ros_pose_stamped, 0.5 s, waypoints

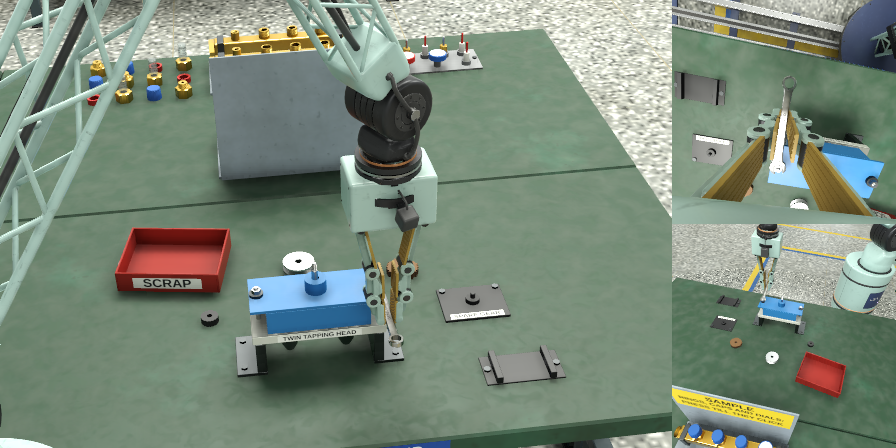R -37 -648 155, 1 0 -100, 56 83 0, 12. Base. Camera -879 234 1137, 60 -56 -57, -70 -72 -3
pose: {position: {x: -0.0371, y: -0.6479, z: 0.1548}, orientation: {x: 0.296, y: 0.955, z: 0.001, w: 0.003}}
gripper: {position: 0.0118}
base: {forward: 0.0000, left: 0.0000, turn_left: 0.000}

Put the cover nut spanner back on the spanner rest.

pose: {position: {x: -0.0541, y: -0.6455, z: 0.1557}, orientation: {x: 0.284, y: 0.959, z: -0.001, w: 0.002}}
gripper: {position: 0.0000}
base: {forward: -0.0002, left: -0.0002, turn_left: -0.001}
